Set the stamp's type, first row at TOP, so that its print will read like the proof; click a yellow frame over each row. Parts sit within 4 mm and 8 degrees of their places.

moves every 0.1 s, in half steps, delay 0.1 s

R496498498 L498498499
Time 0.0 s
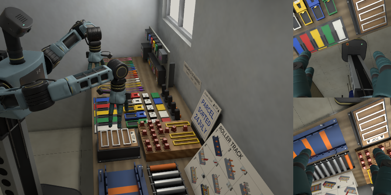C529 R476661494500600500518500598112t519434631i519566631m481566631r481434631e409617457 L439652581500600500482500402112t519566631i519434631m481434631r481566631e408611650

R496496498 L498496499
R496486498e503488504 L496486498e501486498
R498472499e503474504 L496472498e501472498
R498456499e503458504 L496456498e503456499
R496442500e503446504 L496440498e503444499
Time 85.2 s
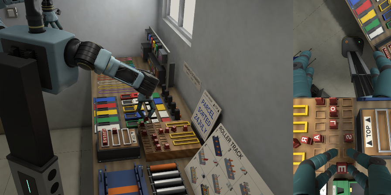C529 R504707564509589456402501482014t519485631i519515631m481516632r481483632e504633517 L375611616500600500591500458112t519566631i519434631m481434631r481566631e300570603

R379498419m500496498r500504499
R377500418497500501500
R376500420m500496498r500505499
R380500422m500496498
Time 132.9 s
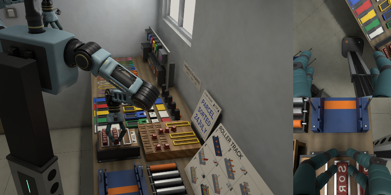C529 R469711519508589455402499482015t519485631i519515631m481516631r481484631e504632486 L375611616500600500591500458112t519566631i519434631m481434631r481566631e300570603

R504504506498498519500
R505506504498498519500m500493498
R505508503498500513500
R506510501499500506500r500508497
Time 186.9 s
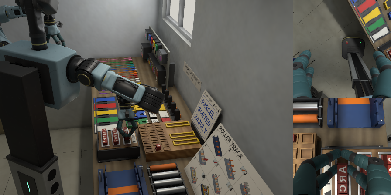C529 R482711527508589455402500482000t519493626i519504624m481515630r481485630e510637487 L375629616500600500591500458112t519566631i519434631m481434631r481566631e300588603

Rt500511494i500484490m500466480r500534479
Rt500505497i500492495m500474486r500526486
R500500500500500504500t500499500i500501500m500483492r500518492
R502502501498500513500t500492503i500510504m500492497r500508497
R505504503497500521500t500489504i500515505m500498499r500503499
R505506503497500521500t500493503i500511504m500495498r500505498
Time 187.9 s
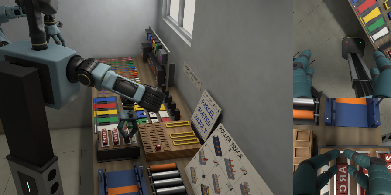C529 R483713528498589454402488482000t519492626i519505624m481516630r481486630e510636487 L375629616500600500591500458112t519566631i519434631m481434631r481566631e300588603

R493512497502500487500t500513493i500480486m500461474r500538473
R490514497504500482500t500508496i500488492m500468481r500532480
R490512497505500480500t500502499i500496497m500475488r500524487
Rt500496502i500504502m500484494r500515493
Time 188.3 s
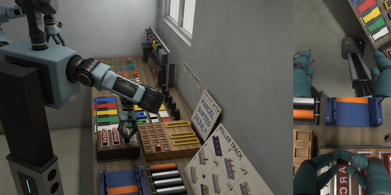C529 R482714528502589454402493482000t519493625i519503623m481515630r481486630e509638487 L375629616500600500591500458112t519566631i519434631m481434631r481566631e300588603

R495504497t500490504i500513505m500494498r500506498
R496502498500500496500t500488504i500516506m500497499r500502499
Rt500495502i500508503m500492497r500508497
Rt500511495i500485493m500475488r500525488
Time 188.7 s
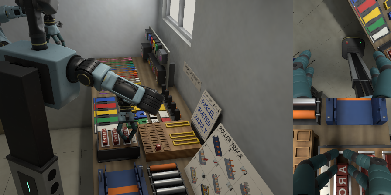C529 R482716528508589456402499481011t519484629i519512627m481517630r481485630e509640488 L375629616500600500591500458112t519566631i519434631m481434631r481566631e300588603

Rt500526486i500465477m500460473r500540473
Rt500530480i500460467m500453461r500546460
Rt500519487i500473478m500455464r500544463
Rt500515490i500478483m500458468r500541468
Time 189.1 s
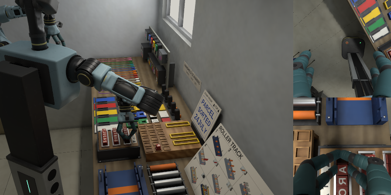C529 R482716528508589455402500482000t519493625i519502622m481515630r481486630e509640488 L375629616500600500591500458112t519566631i519434631m481434631r481566631e300588603

Rt500509495i500487491m500466478r500534478
Rt500494503i500506503m500486494r500513494
Rt500481506i500523508m500505500r500494500
Rt500480506i500526508m500508501r500491501
Rt500486504i500520506m500509501r500490501
R499496497
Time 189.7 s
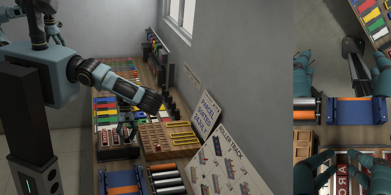C529 R482716528508589455402500482029t519476631i519521629m481520630r481481630e509640488 L375629616500600500591500458112t519566631i519434631m481434631r481566631e300588603

R499484497t500500501i500502501m500502500r500497500
R501468498t500501500r500501500
R512458494t500502500i500499501m500499500r500501500
R529456490i500498500
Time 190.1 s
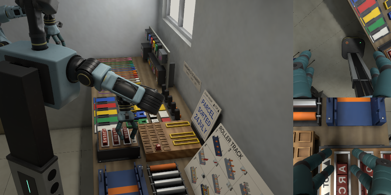C529 R482713528508589455402500482036t519474632i519526631m481524631r481476631e509639488 L375629616500600500591500458112t519566631i519434631m481434631r481566631e300588603

R559468480
R590480470t500501499
R614490462i500499500
R627496457t500501500
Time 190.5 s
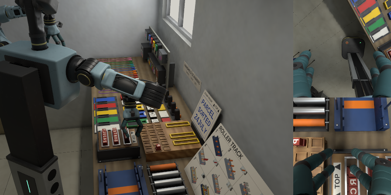C529 R491708525508589455402500482033t519475631i519525631m481523631r481477631e511630485 L375629616500600500591500458112t519566631i519434631m481434631r481566631e300588603

R630498456t500501500i500499500
R627500457
R614504462
R595512468
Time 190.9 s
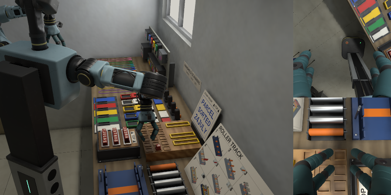C529 R510709518507589455402499482031t519476631i519524631m481523631r481477631e511617480 L375629616500600500591500458112t519566631i519434631m481434631r481566631e300588603

R567520477
R543524485
R520520492
hold
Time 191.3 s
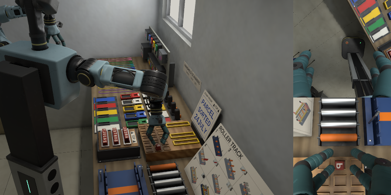C529 R521711515508589455402499482031t519476631i519524631m481523631r481477631e511615480 L375629616500600500591500458112t519566631i519434631m481434631r481566631e300588603

R499506497
hold
hold
hold
R500508500
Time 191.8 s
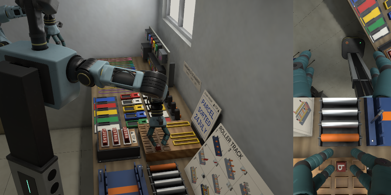C529 R522713515508589455402500481031t519476631i519524631m481523631r481477631e511616480 L375629616500600500591500458112t519566631i519434631m481434631r481566631e300588603

R502518501
R503528499
R503530499
R500522500
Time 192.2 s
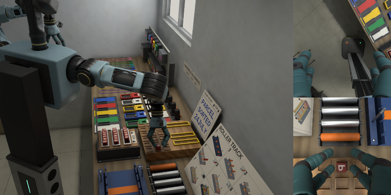C529 R522715515508589455402500482031t519476631i519524631m481523631r481477631e511618480 L375629616500600500591500458112t519566631i519434631m481434631r481566631e300588603

R498512499
hold
hold
hold
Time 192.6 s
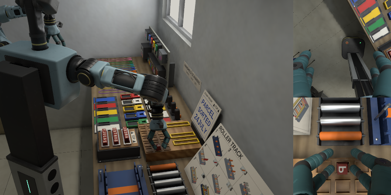C529 R522718515508589455402500481031t519476631i519524631m481523631r481477631e511620481 L375629616500600500591500458112t519566631i519434631m481434631r481566631e300588603

Rt500505500i500496500m500495500r500505500
hold
Ri500496500r500505500
Rt500505500i500496500m500495500r500505500
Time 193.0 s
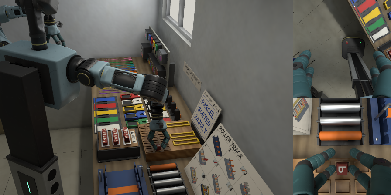C529 R522718515508589455402500481024t519480631i519521631m481520631r481480631e511620481 L375629616500600500591500458112t519566631i519434631m481434631r481566631e300588603

Ri500496500r500504500
Ri500496500
Rt500502499i500497499m500496498r500504498
Rt500507497i500489496m500487495r500513495
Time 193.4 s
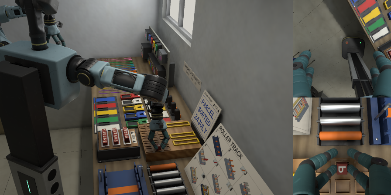C529 R522718515508589455402500481016t519485631i519517631m481517631r481483631e511620481 L375629616500600500591500458112t519566631i519434631m481434631r481566631e300588603

R498496499t500512494i500481491m500479490r500521490
R498482499t500512494i500481491m500477489r500523489
R498466499t500507497i500488494m500479490r500522490
R491450500t500501500i500497499m500483493r500517493
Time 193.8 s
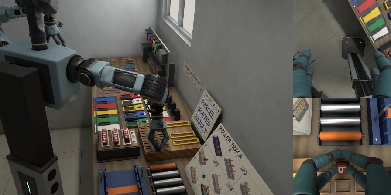C529 R522717515508589455402500481000t519493627i519505626m481515630r481485630e511620481 L375629616500600500591500458112t519566631i519434631m481434631r481566631e300588603

R479444501t500495503i500507503m500493498r500507498
R448454506t500492503i500511504m500497499r500503499
R417468511m500497499r500503499
R388484517t500496502i500506503m500499500r500501500
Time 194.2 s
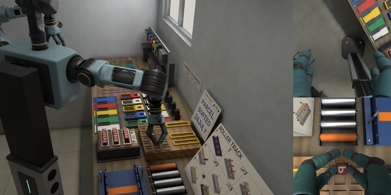C529 R519709516509589456402500481007t519487629i519511628m481516631r481484631e511614480 L375629616500600500591500458112t519566631i519434631m481434631r481566631e300588603

R371492520
R364496519m500498501r500502501
R366498520i500500501
R380502518m500497500r500503500
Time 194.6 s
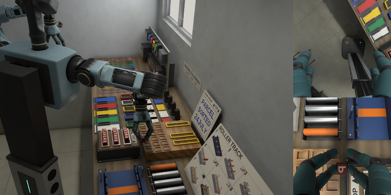C529 R500708519509589455402500481014t519485631i519515631m481517631r481483632e511617480 L375629616500600500591500458112t519566631i519434631m481434631r481566631e300588603

R397508515r500504499
R425516513m500496499
R453520510
R475518506r500504499
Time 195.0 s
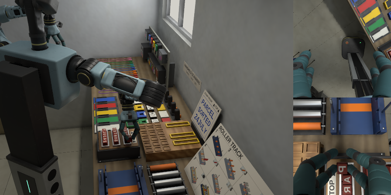C529 R485710521509589455402500481014t519485631i519515631m481517632r481483632e511628483 L375629616500600500591500458112t519566631i519434631m481434631r481566631e300588603

Rm500495498
Rr500505498
hold
Rm500495498
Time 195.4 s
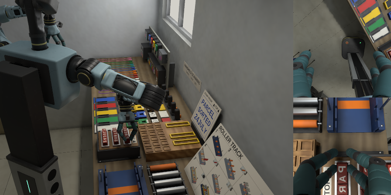C529 R483711522508589455402500482014t519485631i519515631m481516632r481484632e510632484 L375629616500600500591500458112t519566631i519434631m481434631r481566631e300588603

Rr500505498
Rr500506498
R501498503498502508500m500494498
R502498505498502514500
R505500504498502519500
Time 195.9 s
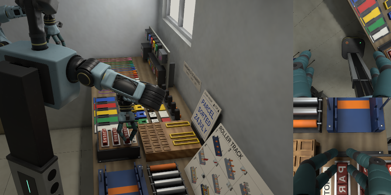C529 R483711522508589455402499482014t519485631i519515631m481516631r481484632e510632484 L375629616500600500591500458112t519566631i519434631m481434631r481566631e300588603

R504504502498500517500r500507498
R506506501m500493498
R504508500r500507497
R501510498500500496500
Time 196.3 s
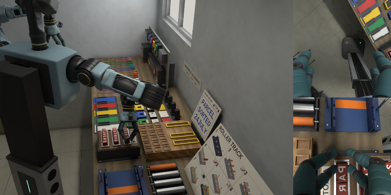C529 R483712523499589454402490482014t519485631i519515631m481516631r481484631e510631484 L375629616500600500591500458112t519566631i519434631m481434631r481566631e300588603

R495512497502500487500r500507497
R492512498503500484500
R492514498504500482500m500492497r500507498
R492512498503500484500
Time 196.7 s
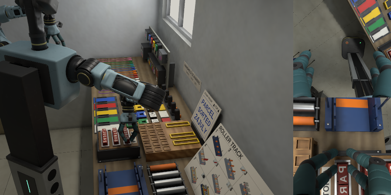C529 R483714523503589454402494482014t519485631i519515631m481516632r481484631e510633484 L375629616500600500591500458112t519566631i519434631m481434631r481566631e300588603

R495510497
Rm500491497
hold
Rr500508497
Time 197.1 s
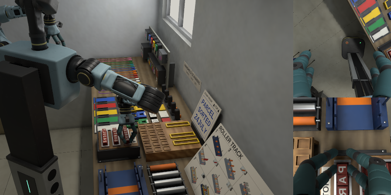C529 R483715523509589456402501482014t519485631i519515631m481516631r481484631e509636485 L375629616500600500591500458112t519566631i519434631m481434631r481566631e300588603

hold
Rm500491497
Rt500493500i500507500m500499498r500501498
Rt500486500i500514500m500507498r500492498
